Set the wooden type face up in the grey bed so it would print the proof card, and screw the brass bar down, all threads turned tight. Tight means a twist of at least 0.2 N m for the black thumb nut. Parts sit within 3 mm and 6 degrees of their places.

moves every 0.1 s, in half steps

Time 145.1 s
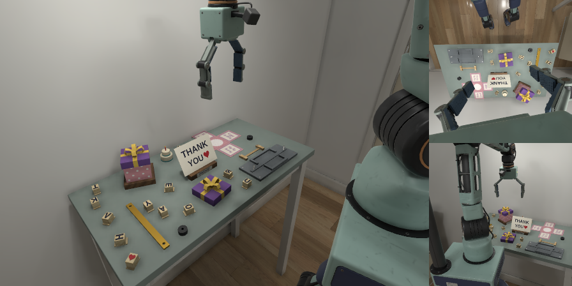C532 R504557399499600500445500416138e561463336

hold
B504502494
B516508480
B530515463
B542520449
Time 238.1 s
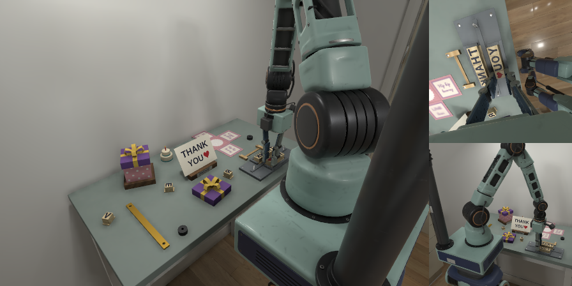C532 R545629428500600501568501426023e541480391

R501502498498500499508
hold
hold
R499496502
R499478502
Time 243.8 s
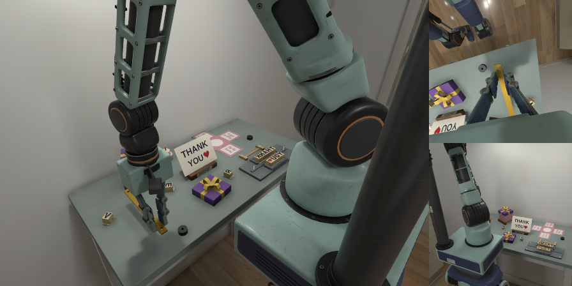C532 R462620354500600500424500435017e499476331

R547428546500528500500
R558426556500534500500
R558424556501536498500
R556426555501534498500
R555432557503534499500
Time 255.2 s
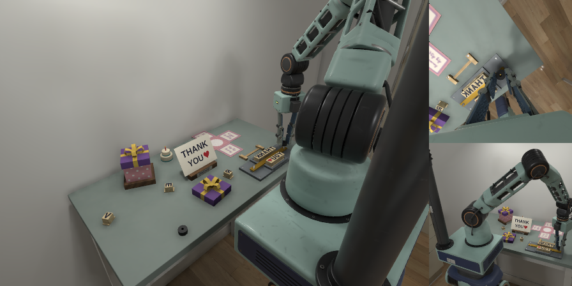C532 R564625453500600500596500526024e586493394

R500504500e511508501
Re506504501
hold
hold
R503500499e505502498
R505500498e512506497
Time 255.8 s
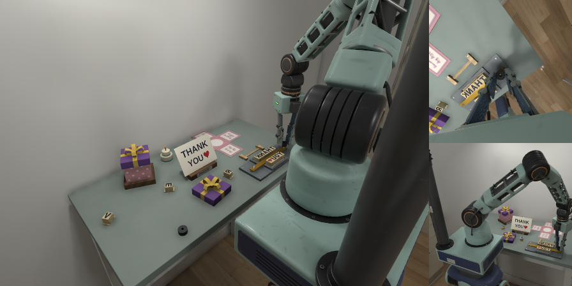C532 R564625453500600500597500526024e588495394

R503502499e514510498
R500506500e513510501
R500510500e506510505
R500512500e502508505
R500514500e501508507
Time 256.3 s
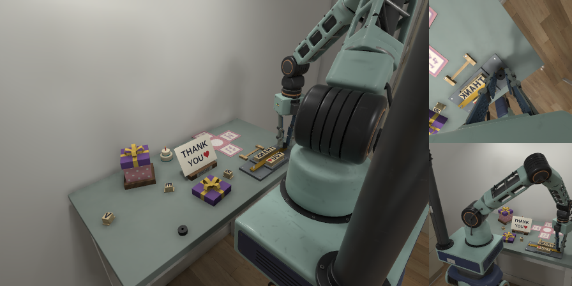C532 R565627453500600500597500526024e591497395

R501512498500508500500e497504505
R501510498500550500500e483496508
R501510498498594499500e467488509
R501510498499614497500e457484511
R501510498499618497500
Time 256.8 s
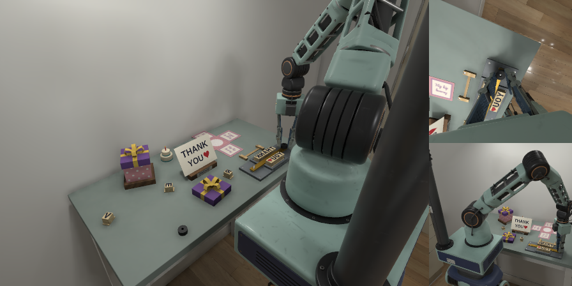C532 R564628453499600500595501469024e585494396

R501510498499620497500
R501510498499622497500
R501510498498620499500
R501510498498620499500
R501510498496620498500
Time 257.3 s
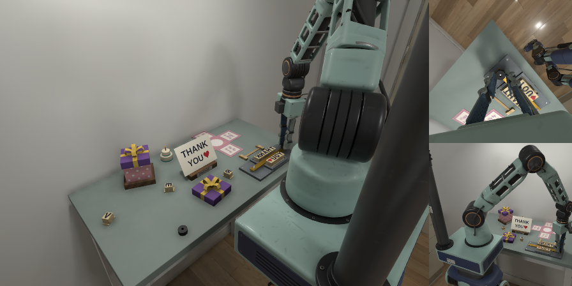C532 R564628453499600501525501403024e573490398

R503510499496620498500
R503508499499620497500
R503508499499620497500
R503508499499620497500
R503508499499620497500
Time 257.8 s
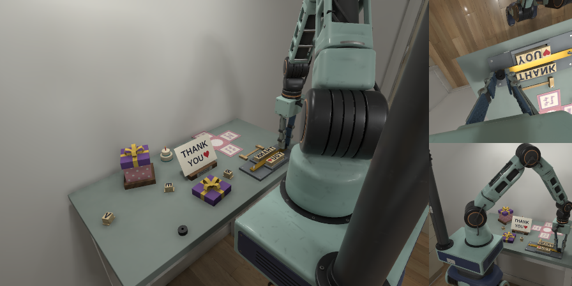C532 R564628453499600501417500445024e561488400

R503508499499620497500
R503508499499620497500
R503508499499618497500
R504508500499620497500
R504508500499620497500
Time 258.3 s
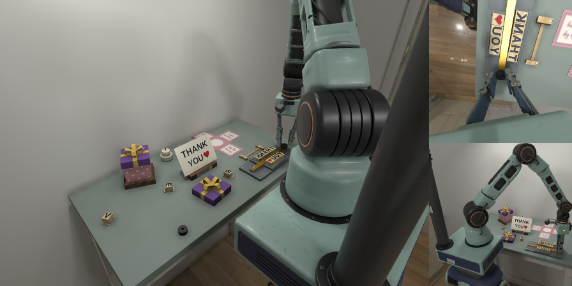C532 R564628453499600501409499540024e549489401

R504508500499620497500
R504508500499620497500
R504508500499620497500
R504506500499620497500
R504506500499620497500
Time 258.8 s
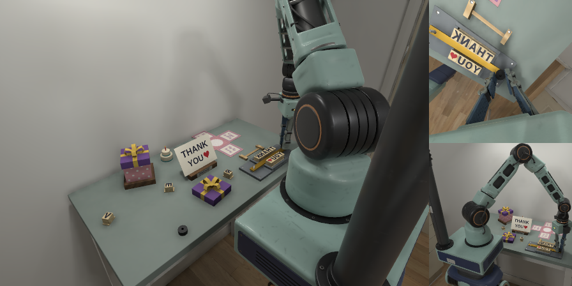C532 R564628453499600501497499600024e537492403

R504506500499620497500
R504506500499620497500e457522511
R504506500499620497500
R504506500499620497500
R504506500499620497500
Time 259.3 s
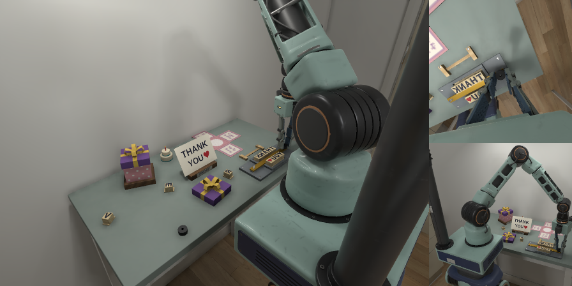C532 R564628453499600500593501537024e525496405

R506506501499620497500
R506506501499622497500e447540508
R505504503499612497500
R504504502499570497500
R504504502501526498500
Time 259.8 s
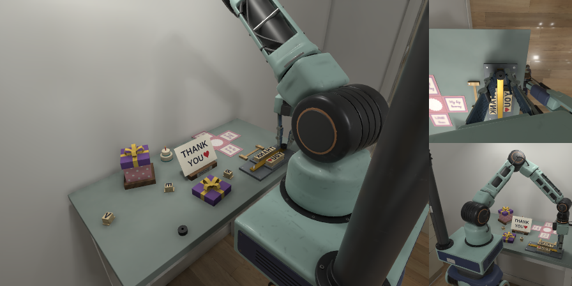C532 R564629452499600500583501445024e515504406

hold
hold
R505504503501502498510
hold
hold
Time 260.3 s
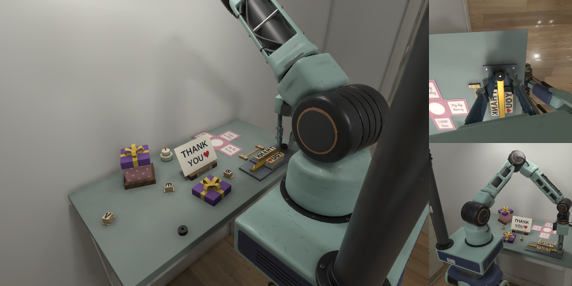C532 R565629453499600500582500443035e515504406

R500502500
R498500499500472500500
R498500499498424499500
R502500501500392500500
R500500500499384502500
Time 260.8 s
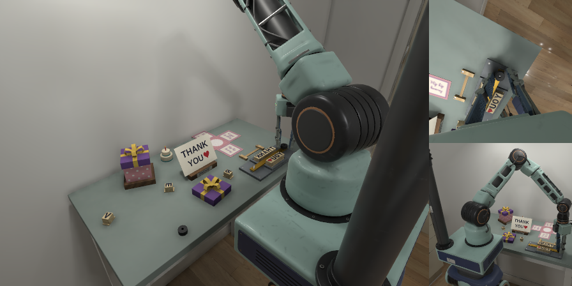C532 R565629453500600500600500498034e519501406

R501500498499382502500
R500498500500382500500
R500498500500382500500
R498500499499382502500
R500502500499382502500
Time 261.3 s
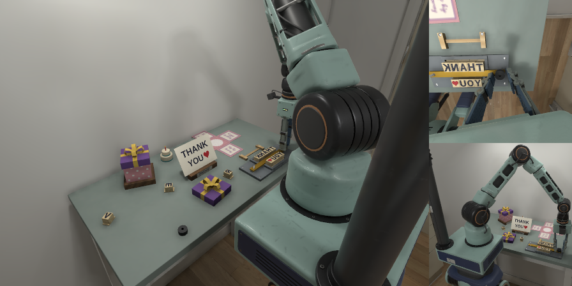C532 R564629453500600500555500583034e530494404

R500500500499380502500
R500500500499382502500
R500500500499382502500
R501500498500382500500
R500500500500382500500
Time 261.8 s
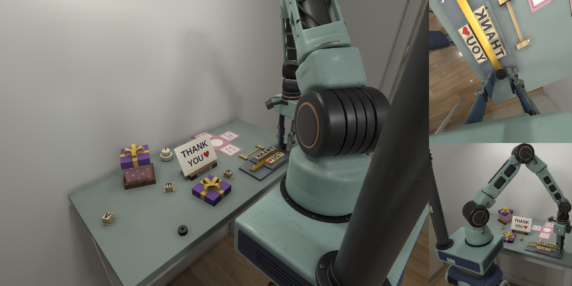C532 R565629453500600500448500586034e542490403

R498500499499382502500
R500500500499384502500
R500500500499382502500
R500500500499382502500
R500500500499382502500
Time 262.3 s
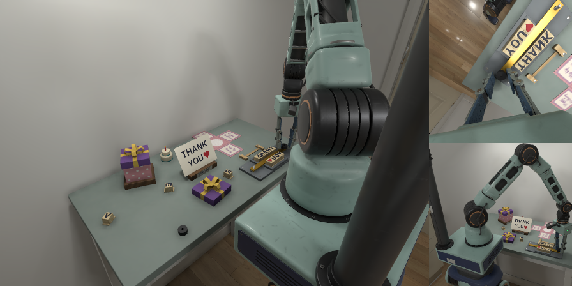C532 R565629453500600500402500480034e554489401

R500500500499382502500
R498500499499382502500
R498500499499382502500
R500500500499384502500
R500500500501384503500
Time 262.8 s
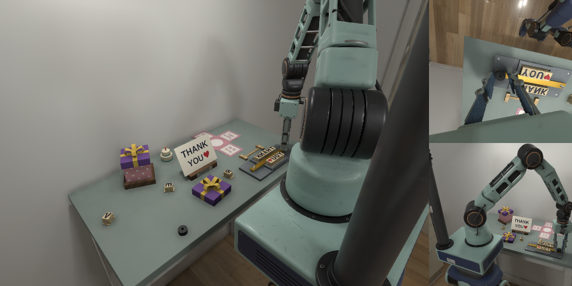C532 R565629453500600500476500403034e566489400

R500500500501382503500
R501500498500382500500
R500500500500382500500
R498500499499382502500
R500500500501408503466
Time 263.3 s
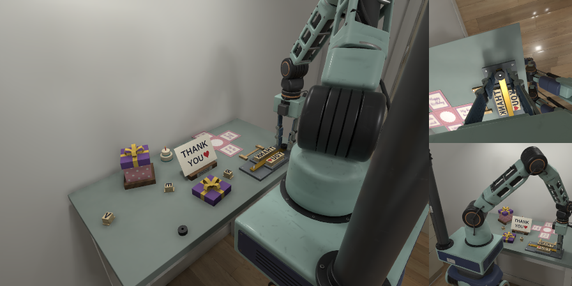C532 R565628453500600500575500434034e578492398

R500500500500456500500
R498500499500490500500
hold
hold
hold
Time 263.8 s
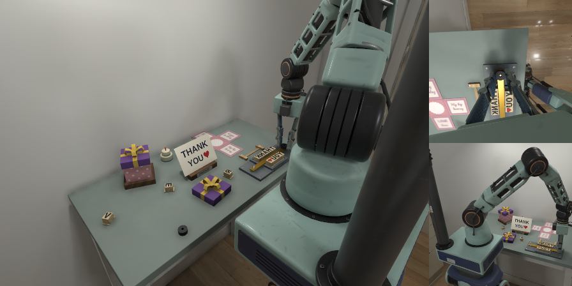C532 R564628453500600500582500443024e580492397

R501500498500528500500
R501500498500574500500
R501500498500606500500
R501500498499620497500
R501500498499620497500
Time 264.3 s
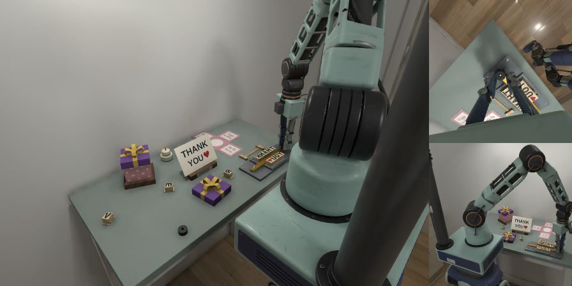C532 R564628453500600500515500401024e572490398

R503500499499620497500
R503500499499618497500
R503500499499620497500
R503500499499618497500
R503500499499618497500
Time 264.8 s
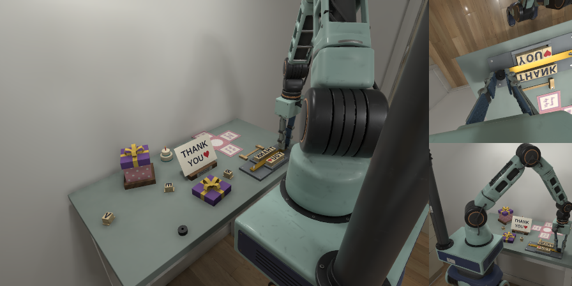C532 R564629453499600500417500444024e561489400

R503500499499620497500
R503500499499618497500
R503500499499616497500
R503500499499618497500
R504500500499618497500
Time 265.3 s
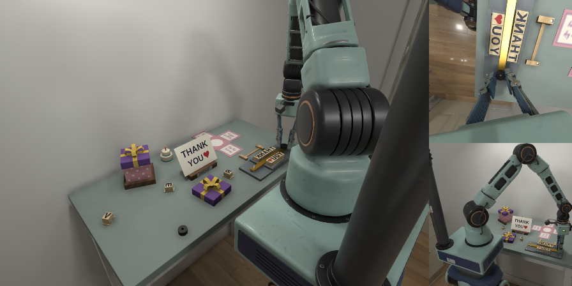C532 R564629453499600501414499551024e549489402

R504500500499618497500
R504498500499618497500
R504498500499618497500
R504498500497618496500
R504498500497620496500
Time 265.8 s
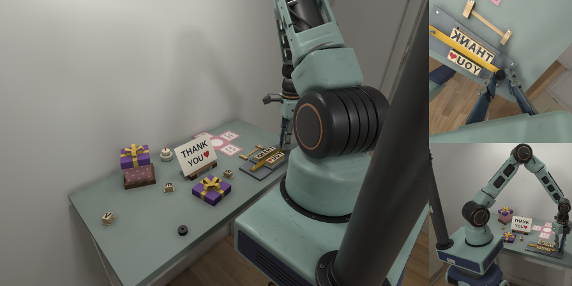C532 R564629453499600500508500600024e537492404

R504498500499618497500
R504498500499618497500
R504498500499618497500
R504498500499618497500
R504498500499618497500
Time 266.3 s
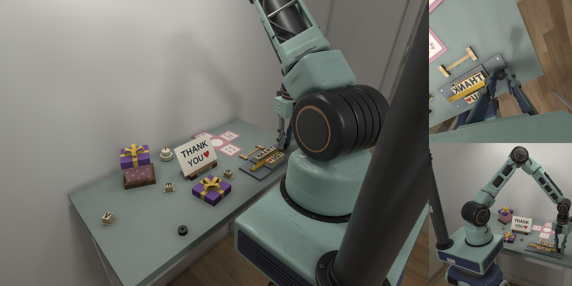C532 R564629453499600500593501536024e525497405

R504498500499618497500
R504496502499618497500
R505496503499620497500
R505496503499590497500
R505496503500544496500
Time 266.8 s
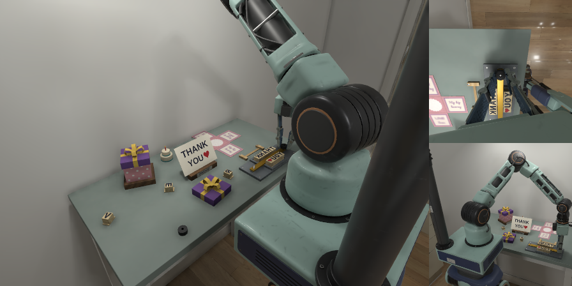C532 R564629452499600500583501444024e515504406

hold
hold
R505496503501500498510
hold
hold
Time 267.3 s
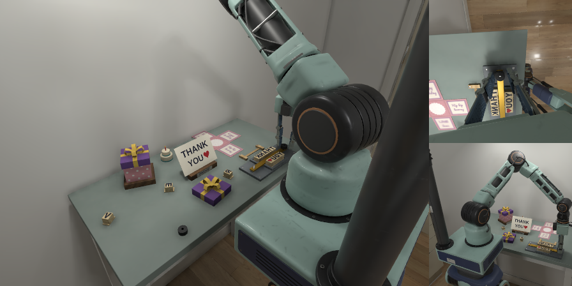C532 R565629453500600500582501442035e514505406

hold
R498502499498490499500
R498502499498450499500
R500500500500406500500
R501500498499386502500
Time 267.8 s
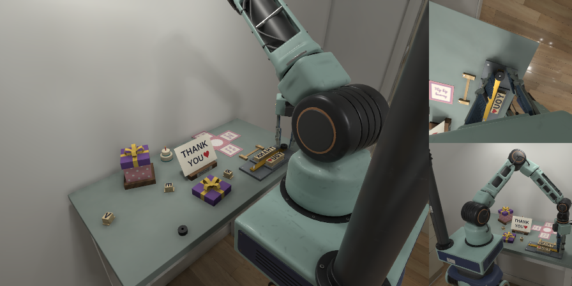C532 R565629453500600500599500487035e517502406

R501500498499382502500
R500500500499382502500
R498500499499380502500
R500500500500382500500
R500500500500382500500
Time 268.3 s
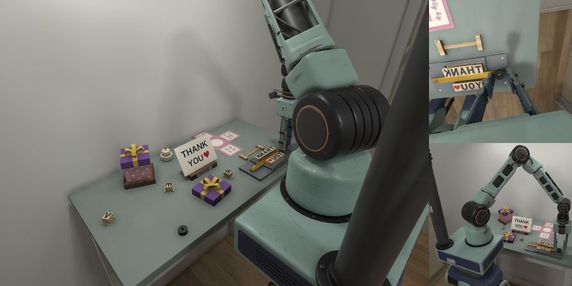C532 R565629453500600500555500584035e528495405

R498500499499382502500
R500500500499382502500
R500500500499380502500
R500500500499382502500
R500500500499382502500
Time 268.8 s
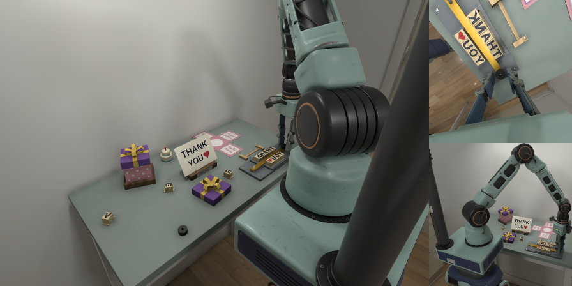C532 R565629453500600500458500591034e541491403

R498500499499382502500
R500500500500384500500
R500500500500382500500
R498500499499382502500
R500500500499382502500
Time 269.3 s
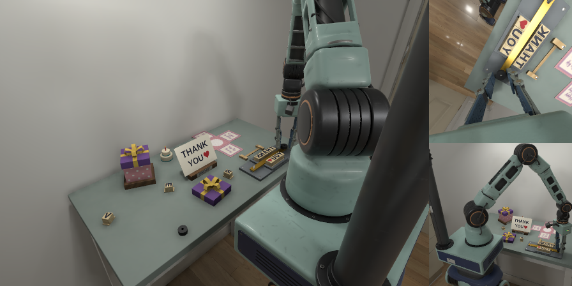C532 R564629453500600500400500490035e552489402

R500502500499382502500
R500502500499382502500
R501500498499384502500
R500500500499382502500
R498500499499384502500
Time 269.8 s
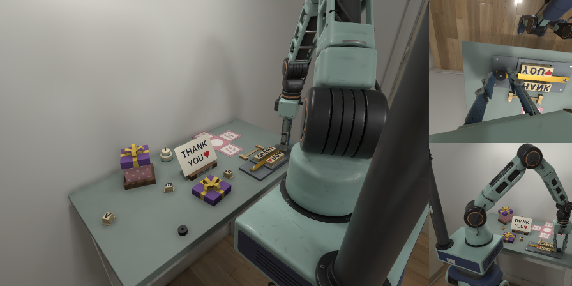C532 R565629453500600500456500410034e564489400

R498500499499384502500
R501500498501382503500
R500502500501380503500
R500502500499382502500
R500500500500392500466
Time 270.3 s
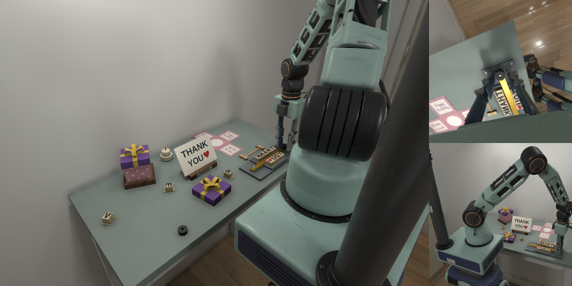C532 R565629453500600500569500428034e576492398

R500500500502432501500
R498500499500478500500
hold
R501500498500500500500
hold
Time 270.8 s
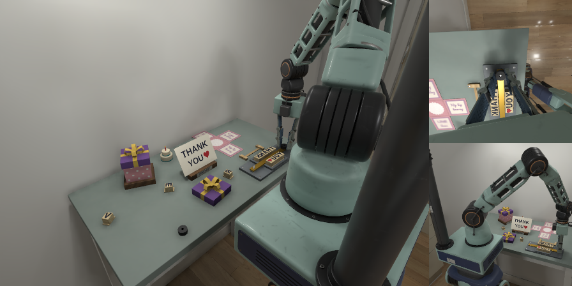C532 R564629453500600500582500443024e579492398

R501500498500508500500
R501500498500550500500
R501500498500596500500
R501500498500616500500
R501500498498620499500
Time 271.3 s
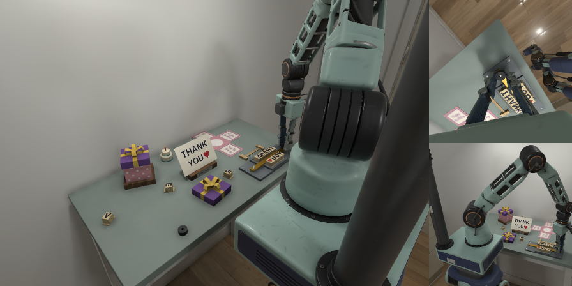C532 R564629453499600500526500403024e573491398

R501500498499620497500
R501500498499618497500
R501500498499616497500
R503500499499618497500
R503500499499620497500
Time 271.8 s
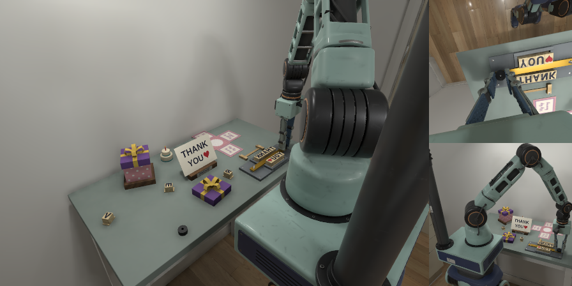C532 R564629453499600501432500427024e561489400

R503500499499618497500
R502500501499616497500
R503498499499618497500
R504498500499618497500
R504498500499618497500
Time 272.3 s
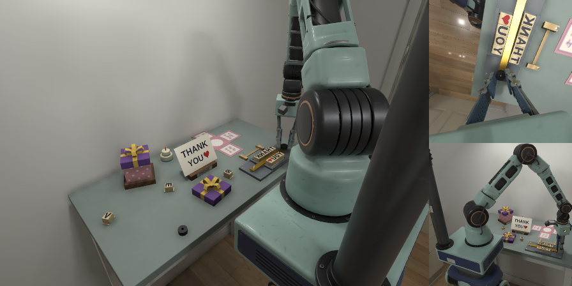C532 R564629453499600500404499530024e550489402

R504498500499618497500
R504498500499618497500
R504498500500620496500
R504498500500620496500
R504498500499618497500
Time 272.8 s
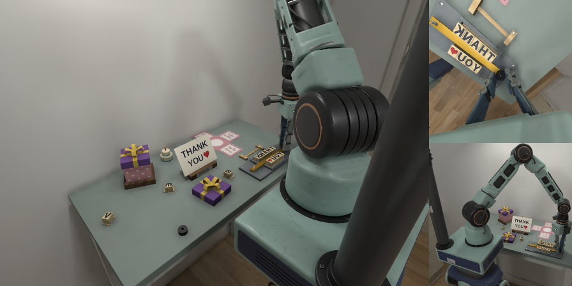C532 R564629453499600501497499600024e537492404

R506498501499616497500
R506498501499620497500
R506498501499618497500
R506496501499618497500
R506496501499618497500
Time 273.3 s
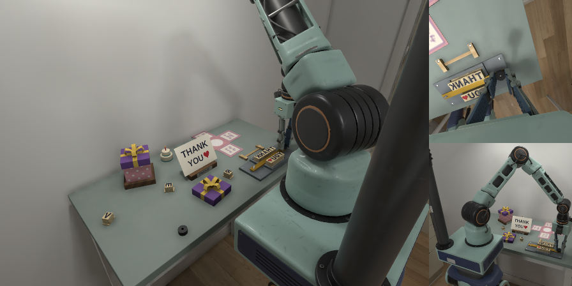C532 R564629453499600501583501556024e525497405

R506496501499618497500
R504496500499618497500
R504496500499618497500
R504496500499612497500
R504496500499570497500
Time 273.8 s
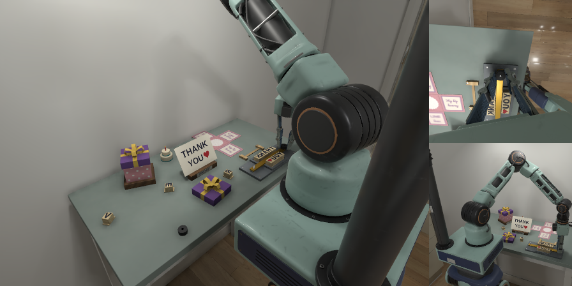C532 R564630453499600500584501446024e515504406

R504496502499524497500
hold
hold
R504496502499498497510
hold
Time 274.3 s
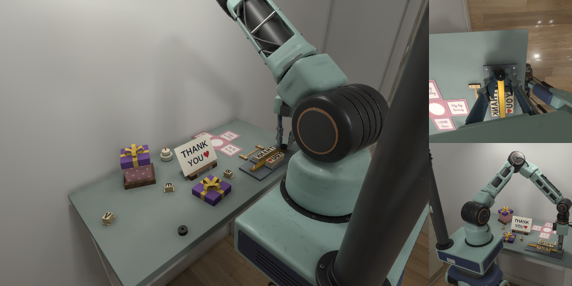C532 R564629453500600500582500443031e514505406

R503498499
R501500498500500500500
R500500500500492500500
R500502500500450500500
R500502500500406500500
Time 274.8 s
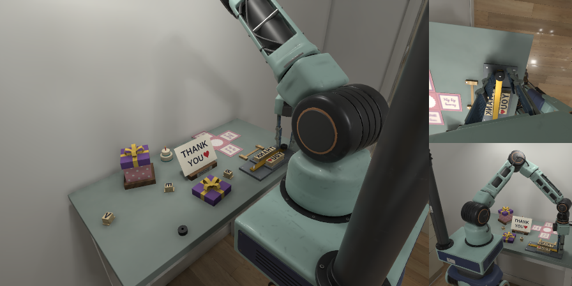C532 R565629453500600500594500465034e515504406

R499500497499386502500
R499500497497384501500
R500500500497382501500
R499500502499382502500
R500500500499384502500
